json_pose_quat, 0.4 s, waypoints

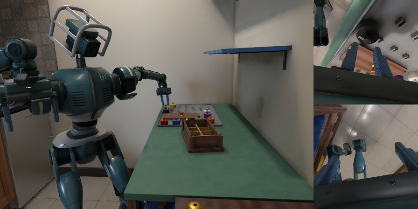R 372 -273 270, 0 0 -100, 0 -100 0, 110. L -196 691 80, 35 -14 -93, 37 93 0, 31. Base. Camera 1082 -348 443, -78 58 -22, 61 79 -5
{"right": {"position": [0.372, -0.273, 0.270], "rotation": [0.000, -1.000, 0.000, 0.000], "gripper": 0.110}, "left": {"position": [-0.196, 0.691, 0.080], "rotation": [0.187, 0.186, 0.964, -0.037], "gripper": 0.031}, "base": [0.000, 0.000, 0.000]}

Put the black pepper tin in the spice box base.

{"right": {"position": [0.372, -0.272, 0.270]}, "left": {"position": [-0.196, 0.693, 0.052], "rotation": [0.185, 0.187, 0.964, -0.038]}}
